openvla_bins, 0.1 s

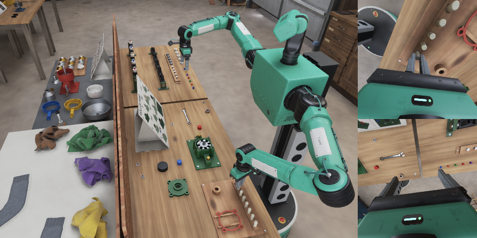R 37 -354 1718, 0 78 62, -22 -61 77, 110. L 288 311 1266, 0 78 62, -83 35 -44, 13. Base. Camera 1083, 1 -78 -62

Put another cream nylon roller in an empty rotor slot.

128 128 128 128 128 128 255 124 116 130 128 128 128 0 128 128 128
